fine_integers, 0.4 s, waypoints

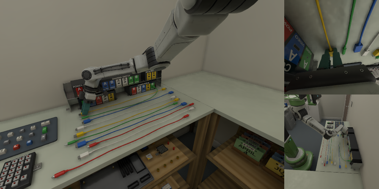R 861 226 17, -2 42 -91, -100 -5 0, 14. Base. Camera 167 245 419, 78 -44 -45, -51 -86 -3
86055,22559,1734,-20339,19321,4515,1372,0,0,0

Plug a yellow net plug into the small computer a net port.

86033,21703,4744,-19433,20084,4324,8,24,-6,2
